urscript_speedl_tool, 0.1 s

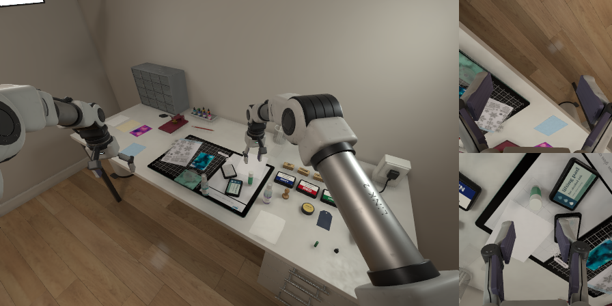R 102 549 620, 0 100 1, -97 0 -23, 50. L -388 474 461, 0 100 0, -97 0 -24, 96. Camera 1476, 0 64 77, 100 0 0

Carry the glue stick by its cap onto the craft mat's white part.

halt
